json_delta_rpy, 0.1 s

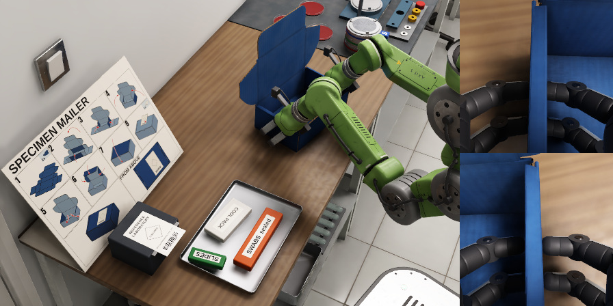R 567 -109 20, 57 3 -82, 1 -100 -3, 12, tips 18 -16 128, 18 12 126, -18 12 126, -18 -11 126. L 560 109 17, 56 0 -83, 1 -100 1, 4, tips 19 9 130, 18 -11 130, -18 -11 130, -18 9 130. Base. Camera -123 1032 1129, 46 -51 -72, -74 -68 0

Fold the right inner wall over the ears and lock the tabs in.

{"right": {"position": {"x": 0.1, "y": 0.2, "z": -1.9}, "grip": 0.01}, "left": {"position": {"x": -0.4, "y": 0.1, "z": 0.3}, "grip": 0.00}}
